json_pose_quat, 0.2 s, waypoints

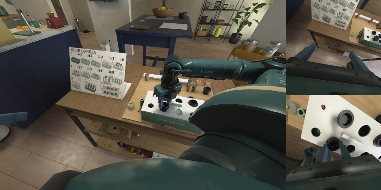R 322 -337 135, 1 0 -100, -19 -98 0, 36. L 429 149 319, 50 -51 -70, -71 -71 1, 110. Base. Head -35 44. Camera 97 -47 532, 59 -42 -69, -58 -82 0
{"right": {"position": [0.322, -0.337, 0.135], "rotation": [0.001, 0.995, -0.095, 0.003], "gripper": 0.036}, "left": {"position": [0.429, 0.149, 0.319], "rotation": [0.150, 0.853, -0.352, 0.354], "gripper": 0.110}, "base": [0.000, 0.000, 0.000], "head": [-0.613, 0.760]}

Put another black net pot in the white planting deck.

{"right": {"position": [0.323, -0.337, 0.117], "rotation": [0.004, 0.996, -0.091, 0.000], "gripper": 0.032}, "left": {"rotation": [0.147, 0.857, -0.350, 0.349]}}
